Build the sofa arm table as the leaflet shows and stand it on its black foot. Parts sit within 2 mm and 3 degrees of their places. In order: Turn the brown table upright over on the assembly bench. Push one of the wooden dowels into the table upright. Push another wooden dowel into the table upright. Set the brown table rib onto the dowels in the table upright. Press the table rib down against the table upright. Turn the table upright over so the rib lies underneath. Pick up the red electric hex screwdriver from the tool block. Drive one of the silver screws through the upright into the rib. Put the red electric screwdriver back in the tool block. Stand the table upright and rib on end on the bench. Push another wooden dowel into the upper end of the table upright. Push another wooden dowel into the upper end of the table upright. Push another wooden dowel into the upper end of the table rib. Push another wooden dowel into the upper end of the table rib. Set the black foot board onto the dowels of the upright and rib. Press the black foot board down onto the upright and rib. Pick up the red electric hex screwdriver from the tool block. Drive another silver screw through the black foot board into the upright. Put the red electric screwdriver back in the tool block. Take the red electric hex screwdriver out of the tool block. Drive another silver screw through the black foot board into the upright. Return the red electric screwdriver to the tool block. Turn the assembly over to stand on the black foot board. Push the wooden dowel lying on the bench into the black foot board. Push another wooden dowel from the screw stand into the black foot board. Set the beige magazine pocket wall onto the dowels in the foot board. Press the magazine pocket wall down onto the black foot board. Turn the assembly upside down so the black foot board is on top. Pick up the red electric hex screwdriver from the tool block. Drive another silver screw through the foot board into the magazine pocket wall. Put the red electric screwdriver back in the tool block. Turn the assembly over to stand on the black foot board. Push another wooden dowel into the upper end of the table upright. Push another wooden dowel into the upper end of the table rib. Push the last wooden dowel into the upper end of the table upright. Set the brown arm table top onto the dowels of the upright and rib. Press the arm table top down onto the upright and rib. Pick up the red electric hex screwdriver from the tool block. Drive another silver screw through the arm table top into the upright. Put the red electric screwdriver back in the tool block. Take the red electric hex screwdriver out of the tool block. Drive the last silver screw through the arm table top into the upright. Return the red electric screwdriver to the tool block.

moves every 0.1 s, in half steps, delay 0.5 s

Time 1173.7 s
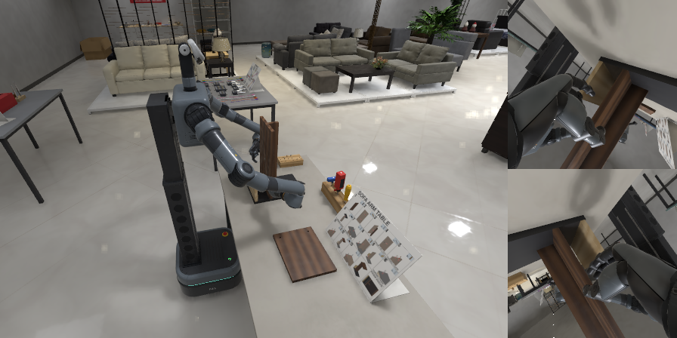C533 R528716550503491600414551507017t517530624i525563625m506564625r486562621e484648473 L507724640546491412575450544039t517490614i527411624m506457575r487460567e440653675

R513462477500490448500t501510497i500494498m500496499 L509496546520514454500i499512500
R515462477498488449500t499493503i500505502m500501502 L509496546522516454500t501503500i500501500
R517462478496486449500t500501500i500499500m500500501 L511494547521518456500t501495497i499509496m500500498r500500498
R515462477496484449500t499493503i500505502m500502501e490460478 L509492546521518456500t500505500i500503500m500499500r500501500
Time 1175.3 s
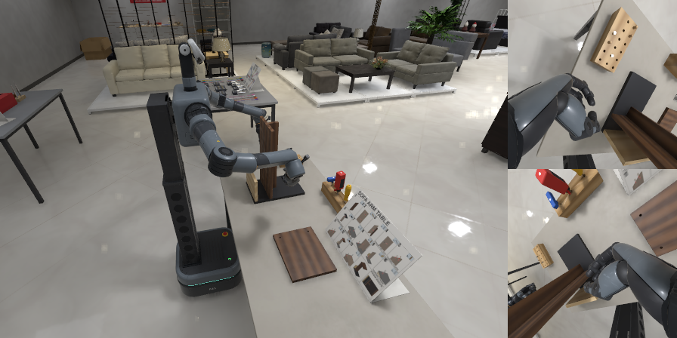C533 R539685531461525589545589494010t517533623i525560625m506560625r486561621e471619450 L514720679494526404464409478003t517468607i525440608m506456575r487459566e435643684

R509464484487468459500 L507490540530530469500
R508466486486468461500 L506492537531530472500
R510466486484466462500 L506492537531530472500
R508468486483466466500 L506492535531530473500
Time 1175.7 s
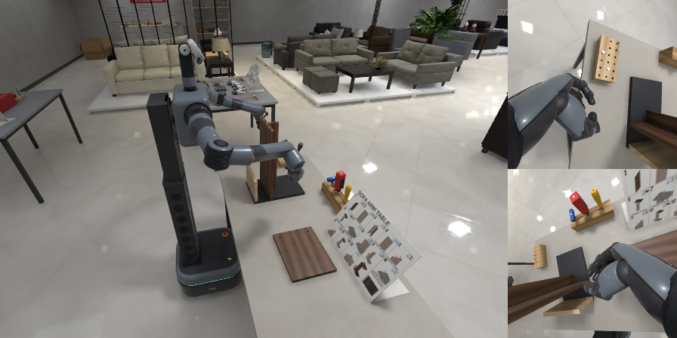C533 R541678527457548577573569498010t517533623i525560625m506560625r486561621e468610449 L515719688485549414436429471005t517469608i525439609m506456575r487459566e433640686

R508468488483466466500e493464502 L506492535533532474500
R508468488483464466500e496462505 L505494535534532475500
R506468487482462468500e494466505 L505494535534532477500
R506468487480462469500e494470505 L503494534536532477500
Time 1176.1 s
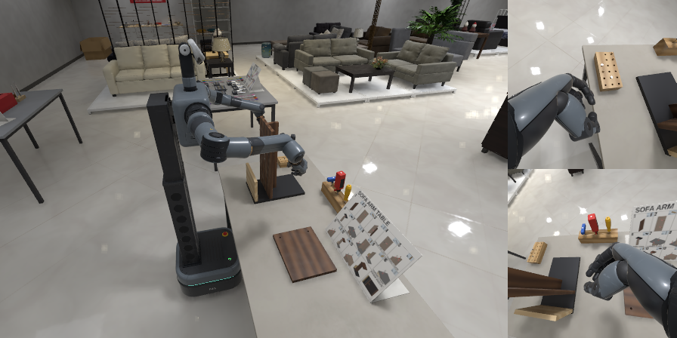C533 R543671523458568560589544513010t517533623i525560625m506560625r486561621e466602448 L516717698481571433416453474005t517469608i525439609m506456575r487459566e430638688

R506470487480462469500e493472504 L503494534536530477500
R506470487480462469500 L503494532533530478500
R505470489480462469500 L503494534533532478500
R505470489480462469500 L503496532531530478500
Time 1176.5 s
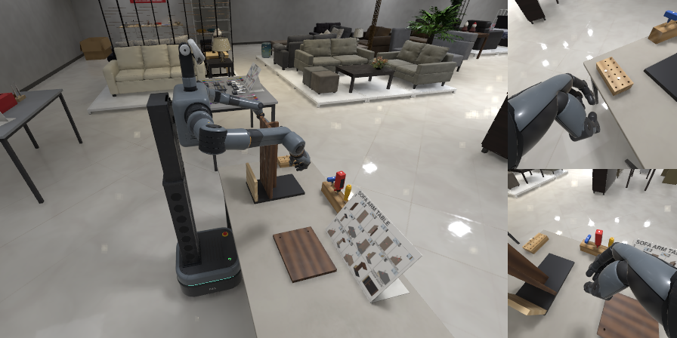C533 R545664519466587536591520537010t517533623i525560625m506560625r486561621e464593449 L518716707484591462403478490005t517469608i525439609m506456575r487459566e427637690

R504472487482462470500 L503498520520518487500
R504474487481466472500 L500500506507506496500
R502484492489478482500
R501494498
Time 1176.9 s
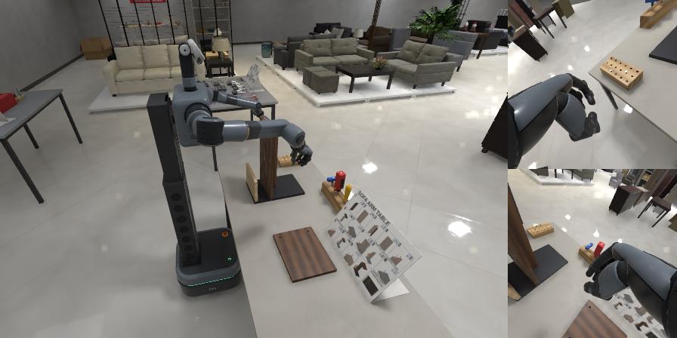C533 R547658515481597514580507560010t517533623i525560625m506560625r486561621e463586450 L519715716494599490401495510005t517469608i525439609m506456575r487459566e422635691

hold
hold
B500500499
B500500490
